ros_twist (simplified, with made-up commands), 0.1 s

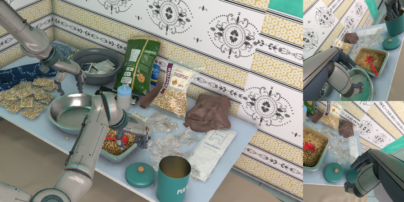R 629 -56 203, 0 0 -100, 99 15 0, 40, tips 15 20 122, 21 75 123, 4 75 122, -12 75 119, -28 78 107. L 510 200 262, 1 0 -100, -100 2 -1, 48, tips 15 -16 122, 21 -79 123, 4 -79 123, -13 -79 119, -27 -81 107. Camera 224 -919 1095, 38 70 -60, 91 -41 9

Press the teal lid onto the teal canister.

right_twist: {linear: {x: 0.136, y: 0.077, z: -0.144}, angular: {x: 0.06, y: 0.02, z: -0.07}}
right_gripper: {position: 0.040}
right_thumb: {thumb_x: 0.000, thumb_y: 0.000, thumb_z: 0.000}
right_index: {index_x: 0.000, index_y: 0.000, index_z: 0.000}
right_middle: {middle_x: 0.000, middle_y: 0.000, middle_z: 0.000}
right_ring: {ring_x: 0.000, ring_y: 0.000, ring_z: 0.000}
right_little: {little_x: 0.000, little_y: 0.000, little_z: 0.000}
left_twist: {linear: {x: -0.037, y: 0.043, z: 0.014}, angular: {x: -0.02, y: 0.02, z: 0.10}}
left_gripper: {position: 0.049}
left_thumb: {thumb_x: 0.000, thumb_y: 0.000, thumb_z: 0.000}
left_index: {index_x: 0.000, index_y: 0.000, index_z: 0.000}
left_middle: {middle_x: 0.000, middle_y: 0.000, middle_z: 0.000}
left_ring: {ring_x: 0.000, ring_y: 0.000, ring_z: 0.000}
left_little: {little_x: 0.000, little_y: 0.000, little_z: 0.000}
